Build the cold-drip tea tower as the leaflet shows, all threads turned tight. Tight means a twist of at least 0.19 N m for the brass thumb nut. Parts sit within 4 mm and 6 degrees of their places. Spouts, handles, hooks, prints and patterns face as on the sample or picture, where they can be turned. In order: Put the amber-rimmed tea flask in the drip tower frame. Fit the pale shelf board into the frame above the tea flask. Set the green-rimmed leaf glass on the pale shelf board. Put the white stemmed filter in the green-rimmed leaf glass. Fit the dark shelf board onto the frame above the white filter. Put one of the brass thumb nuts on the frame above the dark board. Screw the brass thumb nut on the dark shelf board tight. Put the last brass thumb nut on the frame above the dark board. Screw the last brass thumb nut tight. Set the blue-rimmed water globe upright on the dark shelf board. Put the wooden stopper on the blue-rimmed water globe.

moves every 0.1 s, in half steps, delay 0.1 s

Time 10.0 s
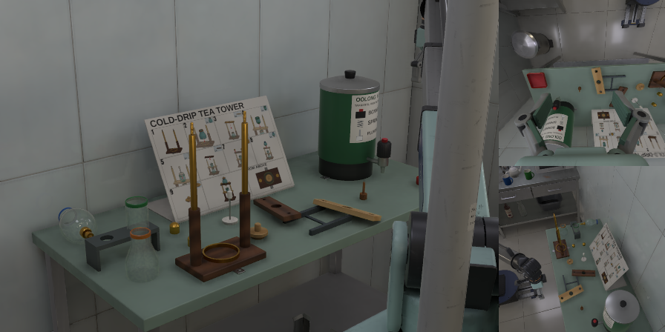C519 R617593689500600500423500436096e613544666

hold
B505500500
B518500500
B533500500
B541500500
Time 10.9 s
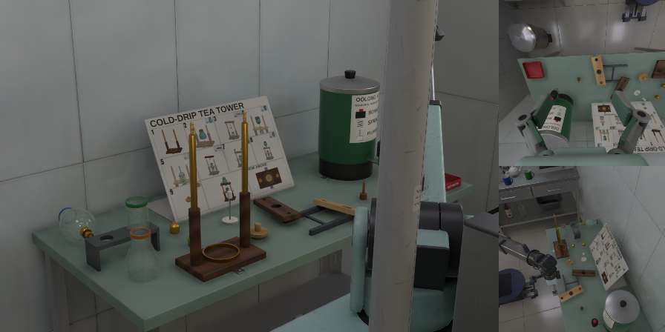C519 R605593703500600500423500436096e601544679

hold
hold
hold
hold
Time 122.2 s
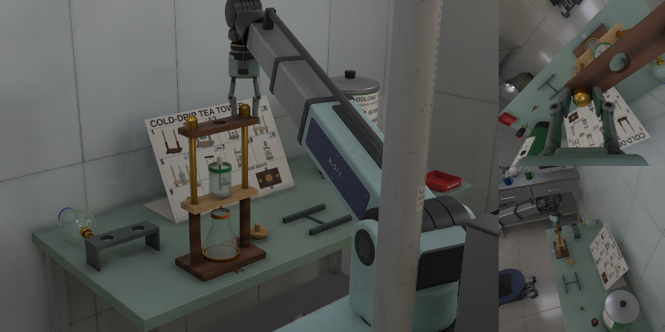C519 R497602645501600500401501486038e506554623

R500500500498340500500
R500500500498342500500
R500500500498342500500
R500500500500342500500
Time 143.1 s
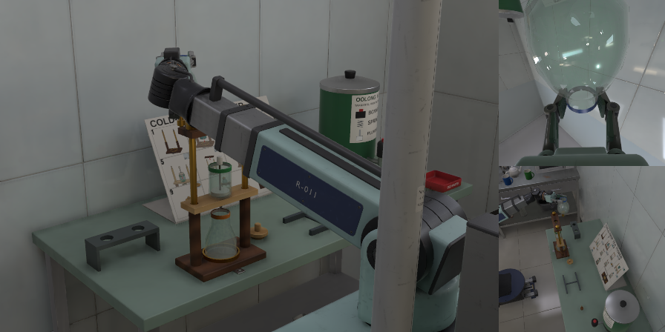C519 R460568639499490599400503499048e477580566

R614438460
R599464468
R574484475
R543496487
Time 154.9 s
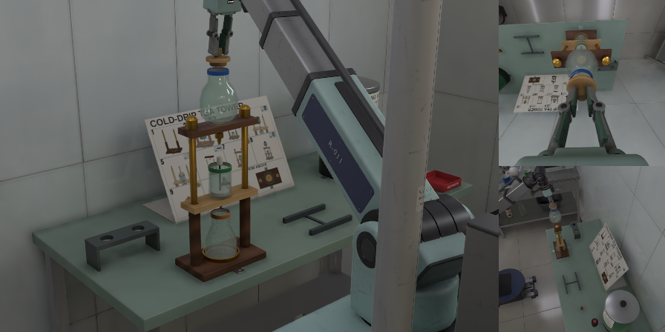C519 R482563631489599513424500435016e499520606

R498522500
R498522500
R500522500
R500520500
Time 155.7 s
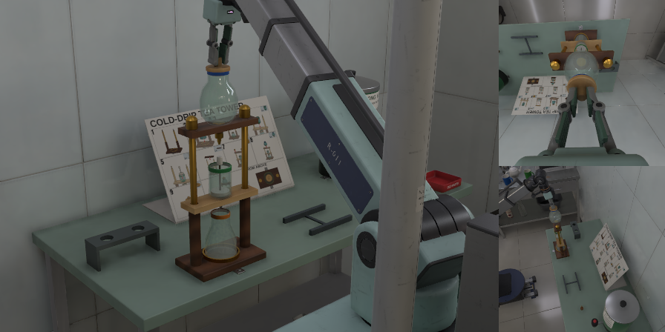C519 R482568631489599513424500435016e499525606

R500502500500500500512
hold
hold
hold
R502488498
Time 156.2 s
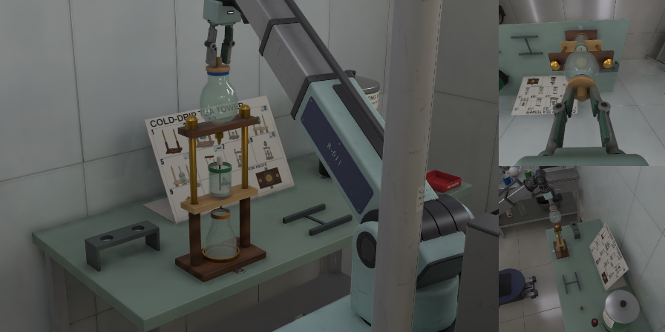C519 R482568631489599513424500435028e499525606

R503468494
R515454474504500503520
R531452444511500507500
R550460413519500510531
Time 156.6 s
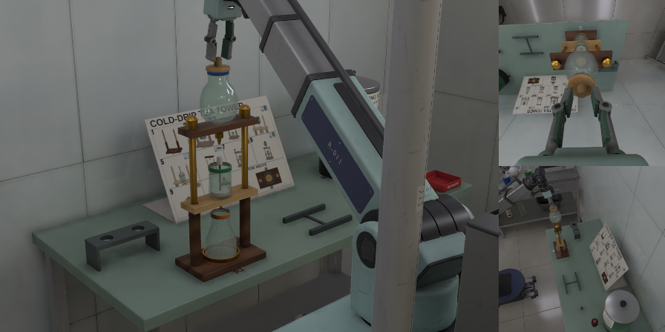C519 R483564630489598513424500435039e499522604

R560468394524500511500
R558476396522500511521
R548482414517500510500
R533488442513500508500
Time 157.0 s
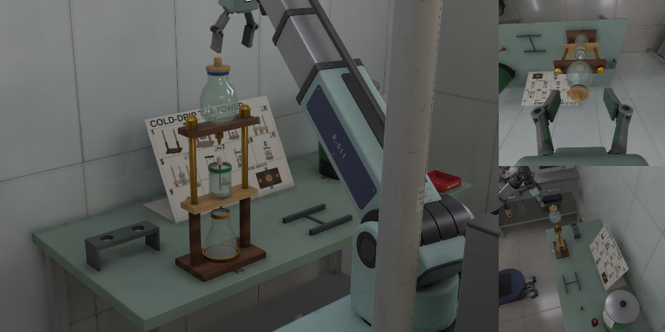C519 R492558615483595525424503435079e510520584

R518494468
R507498487
hold
hold
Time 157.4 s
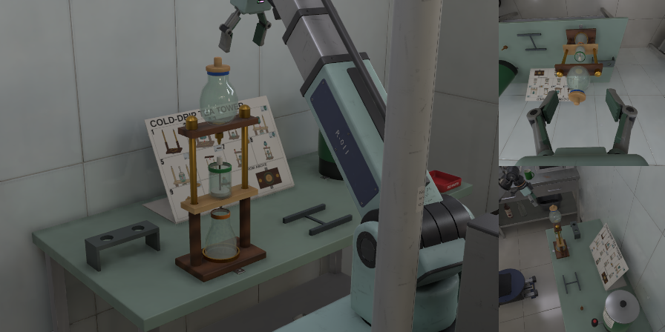C519 R496557607479593530424504436080e516521574

hold
hold
hold
hold
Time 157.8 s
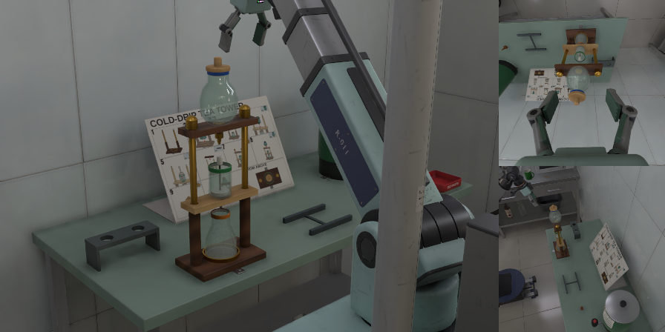C519 R496557607479593530424504436080e516521574

hold
hold
hold
hold
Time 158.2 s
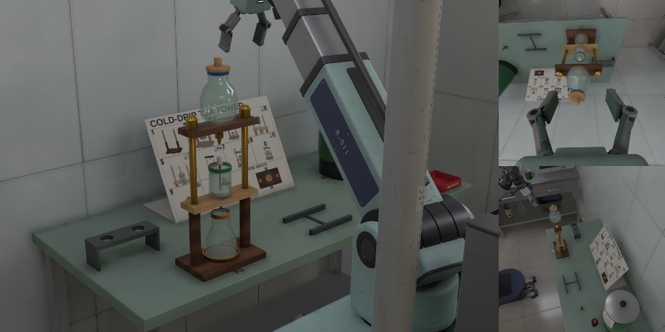C519 R496557607479593530424504436080e516521574

done
